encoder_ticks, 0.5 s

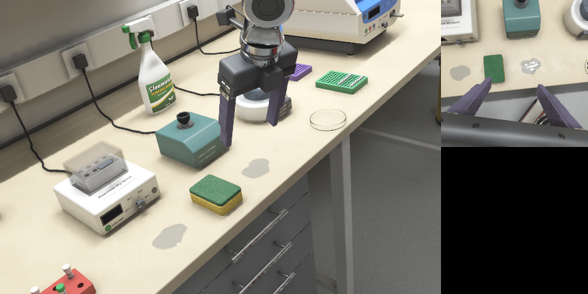R joints -72 17 105 -17 44 52, 252 547 159, 27 20 -94, 52 -86 -4, 96. Camera -499 555 581, 85 6 -52, -3 -99 -17
1226,2237,3238,1859,2545,2641,96

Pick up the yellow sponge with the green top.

1170,2345,3233,1693,2383,2706,96
